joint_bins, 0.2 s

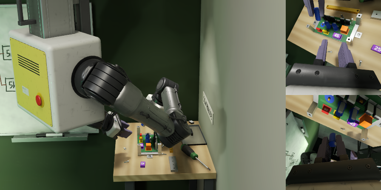R joints 47 -2 -58 73 70 -93 -117, 458 129 117, -37 39 -84, -13 -92 -37, 16. L joints 22 35 -80 135 -29 -96 -132, 338 106 110, 83 2 -56, -27 -86 -44, 29. Torso joints 456. Base. Camera -624 -1296 884, 56 75 -34, 80 -61 -2

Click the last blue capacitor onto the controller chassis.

138 123 111 120 115 133 88 0 122 120 121 130 116 118 126 78 128 128 128 128
